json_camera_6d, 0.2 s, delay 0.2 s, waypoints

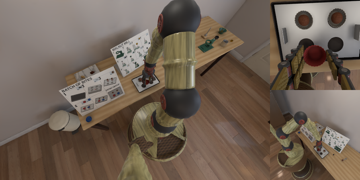R 108 -80 966, 1 40 92, 88 -44 18, 48. Base. Camera 935, 0 -41 -91
{"arm": {"position": [0.108, -0.080, 0.966], "rotation": [-0.471, -0.805, 0.360, 0.882, -0.436, 0.179], "gripper": 0.048}, "base": [0.000, 0.000, 0.000]}

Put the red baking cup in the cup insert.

{"arm": {"position": [0.083, -0.071, 0.963], "rotation": [-0.472, -0.808, 0.353, 0.882, -0.432, 0.190], "gripper": 0.047}, "base": [0.000, 0.001, 0.000]}
